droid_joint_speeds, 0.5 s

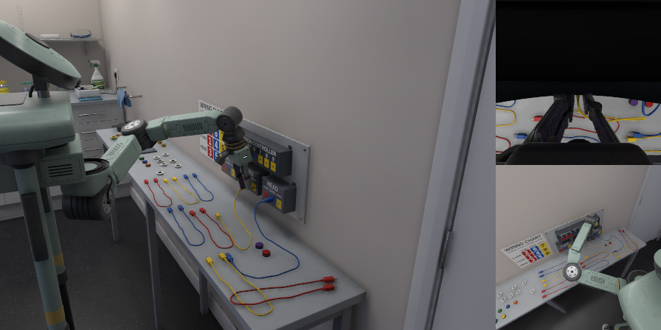R joints -62 104 72 106 84 93 128, 740 55 143, 26 3 -96, 9 -100 0, 14. Torso joints 597. Base. Camera 212 -1123 678, 39 86 -34, 91 -41 1

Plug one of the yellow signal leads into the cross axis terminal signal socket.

[0.00, 0.00, 0.00, 0.01, -0.01, 0.01, 0.00, 0.77, 0.000, 0.000, 0.000, 0.000]
